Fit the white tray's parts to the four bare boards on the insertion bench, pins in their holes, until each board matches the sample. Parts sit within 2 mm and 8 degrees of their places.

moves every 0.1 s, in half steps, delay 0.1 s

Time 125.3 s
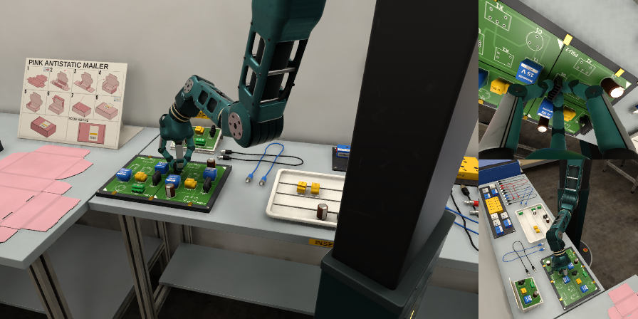C529 R457621464497600500597503475010t500483652i510506650m490506650e509562402

Ri499493498m501493498
Ri499493498m501493498
R500502500501498502500i499493498m501493498
Ri499493498m501493498
R500506497500498503500i499493498m501493498
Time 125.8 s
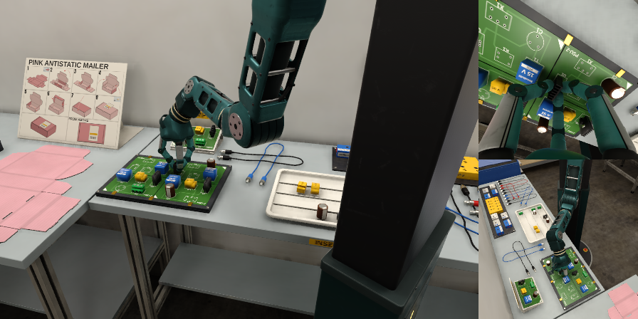C529 R457622463496600501597504475010t500483652i510506650m490506650e509562402

R500508497i499493498m501493498
Ri499493498m501493498
Ri499493498m501493498
Ri499493498m501493498
Ri499493498m501493498
R500500500i499493498m501493498
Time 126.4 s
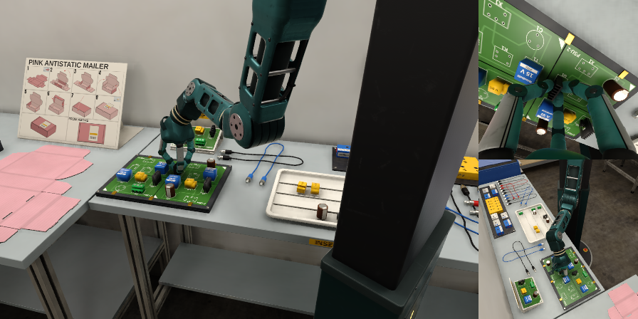C529 R457623463495600500597505476010t500483652i510506650m490506650e510562402

Ri499493498m501493498
Rt500509496i499495499m501495499
R500502500t500503499i500498500m500498500
Rt500499500i501500500m499500500
R500502500t500499500i501501500m499501500
Rt500499500i502501500m498501500
R500500500t500498499i503502500m497502500
Ri503502500m497502500
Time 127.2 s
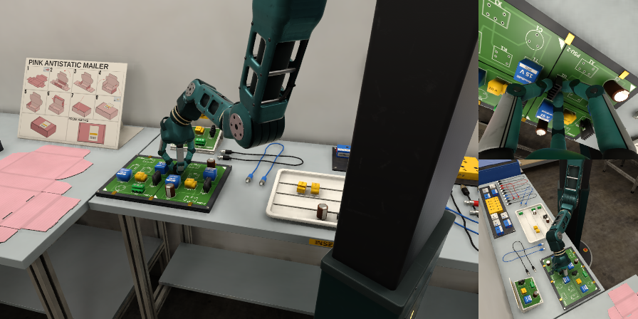C529 R457623463495600500597505476014t500480653i511507651m489506651e510562402

Rt500498499
R500496500t500499500i503502501m496502501
R500488500i504502501m496502501
R503474500t500498501i506503502m494503502
R510454499
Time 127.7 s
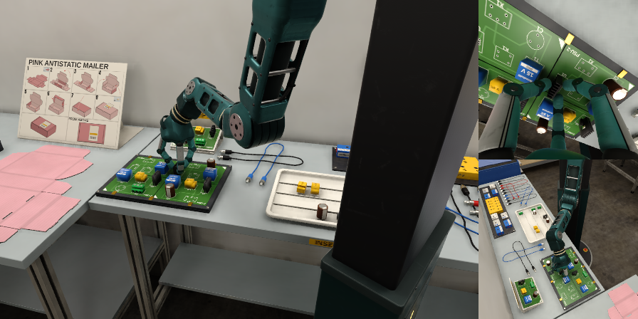C529 R457621463495600501597505476023t500478652i516509651m484509651e510562402

R523442496
R553454492i502501500m498501500
R585476486499500498500
R615492481499502498500
R632498480500504497500
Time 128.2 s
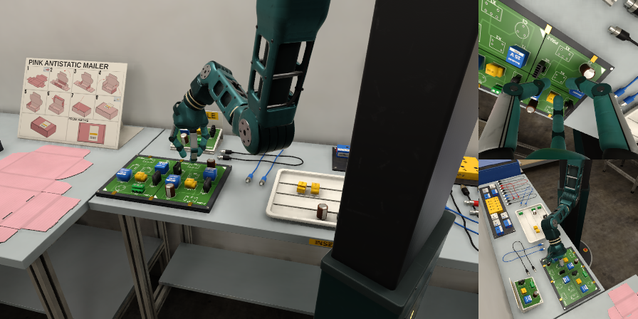C529 R474611461495600501597505475030t500476653i520512652m480512652e517564395

R638500477500508497500
R640502476499512496500
R641502478497516497500
R641502478497518497500
R641502478499520496500
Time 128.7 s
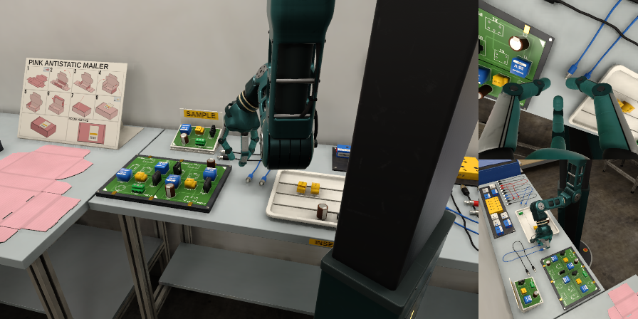C529 R509611455496600501593504465030t500476653i520512652m480512652e523566384

R642502479499524496500
R644502478499526496500
R641500478499526496500
R641500478499526496500
R644502478497526497500
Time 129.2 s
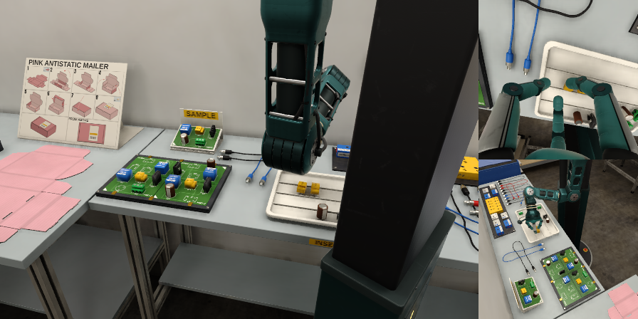C529 R545611449497600502584503445030t500476653i520512652m480512652e526565384

R645502479497524497500
R642500479497520497500
R642500479499516496500
R642500479499514496500
R637500479497510497500
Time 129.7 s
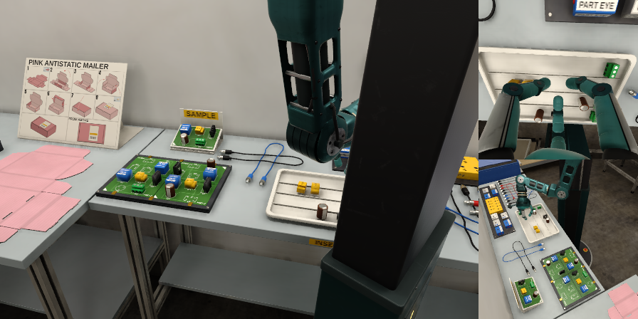C529 R578611444499600501574502433030t500476653i520512652m480512652e537564392

R627502479497506497500
R596516484
R565530490
R533532496
R513524497
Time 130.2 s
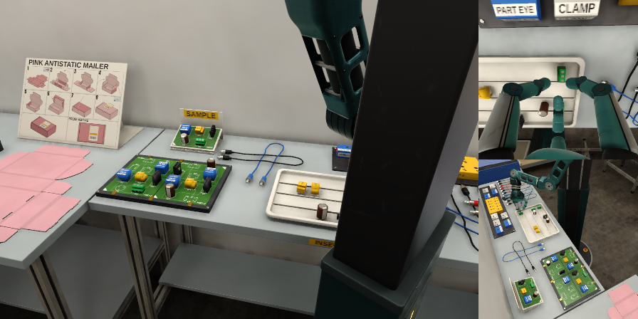C529 R603616440499600500571501430030t500476653i520512652m480512652e556557397

R500512500
hold
hold
R500500500
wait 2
R500506500
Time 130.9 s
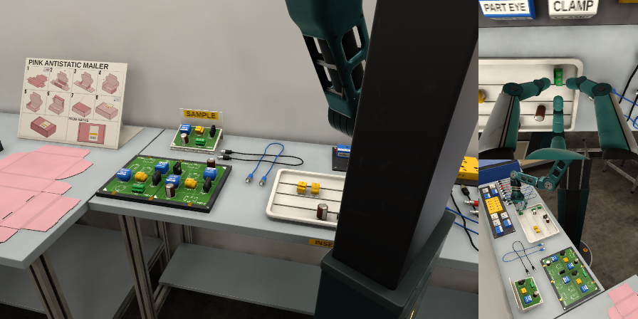C529 R603618440500600500571500430030t500476653i520512652m480512652e557556398

R500516500
R501530502
R500540500t500503500i498499500m502499500
R500536500t500505500i496498500m504498500
R500522500t500505500
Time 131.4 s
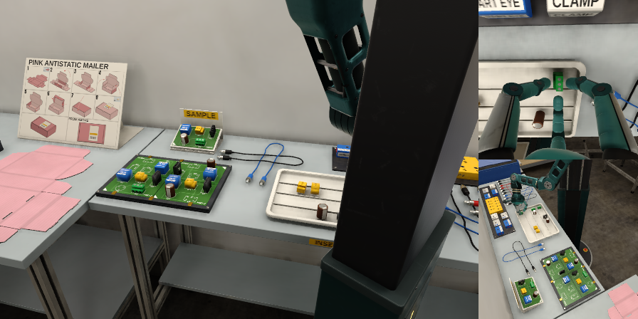C529 R603623440500600500571500430030t500477653i520512652m480512652e558556398

Rt500505500i496498500m504498500
R500502500i496498500m504498500
Rt500503498i496498498m504498498
Rt500506497i492496496m507496496
Rt500508496i490494494m509495495
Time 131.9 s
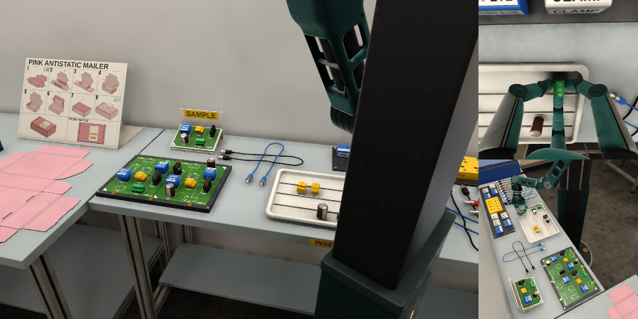C529 R604626440500600500571500430020t500482653i516509653m485509652e559555398

Rt500505498i493496497m505497498
hold
Ri494496497m504498498
hold
hold
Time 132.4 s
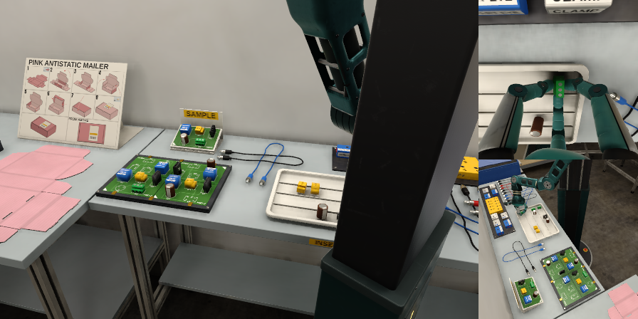C529 R604626440500600500571500430018t500483652i516509652m486508652e559555398

R500490500
R498474501502498499500
R490448503506492492500
R477430507510482484500
R457430511516464476500
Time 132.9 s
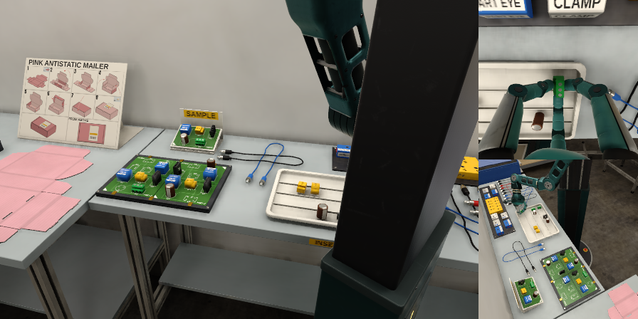C529 R603621441502600502573500432018t500483652i516509652m486508651e556557397

R438446516518446469500t500506497i492495496m506497497
R422470519519432463500t500507496i491494495m507496496
R414490523516426460500i491494495
R413500524513422460500t500507497i491494495
R413502524509420461500i491494495
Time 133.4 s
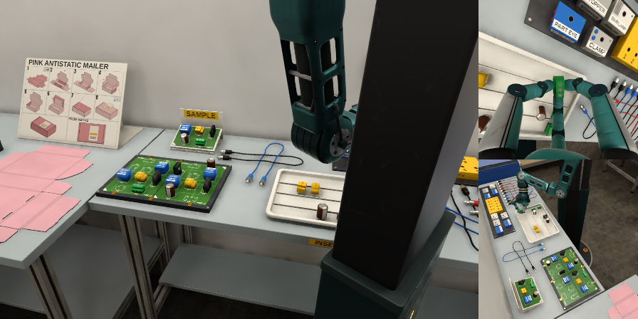C529 R588609445524594524594483471017t500483651i515509652m486508651e537564390

R414502523506420464500i491494495
R414502523501420465500
R413500524499418464500
R413498524496418464500
R413496524494418465500
